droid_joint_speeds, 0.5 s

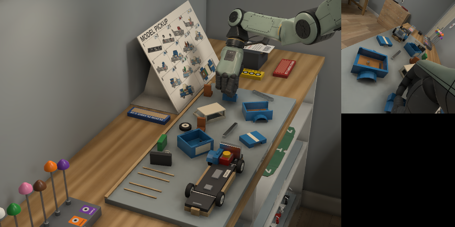R joints 21 42 41 31 -102 -120, 628 -107 47, 0 -1 -100, -18 98 0, 0, tips 22 46 129, 25 65 131, 8 53 83, -13 49 74. Torso joints 743. Camera -189 1365 937, 51 -70 -50, -81 -59 -2

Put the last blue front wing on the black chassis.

[-0.04, -0.32, 0.86, 0.16, -0.26, 0.58, 1.00, 0.000, 0.000, 0.000, 0.000, 0.000, 0.000, 0.000, 0.000, -0.010, 0.000, 0.004, -0.009, 0.000]
